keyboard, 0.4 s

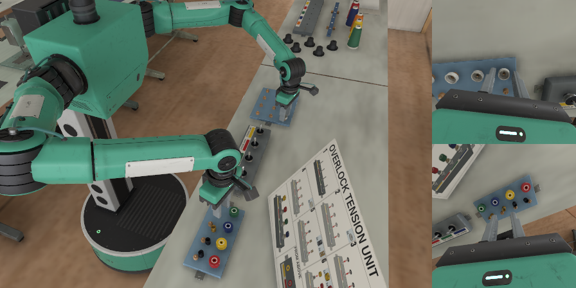R 1 688 467, 0 100 -1, -58 -1 -81, 27. L 258 815 987, 0 100 0, -59 0 -81, 34. Base. Camera 848, -1 70 71, 100 2 0

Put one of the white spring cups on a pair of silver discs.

L> r1 s1 x5
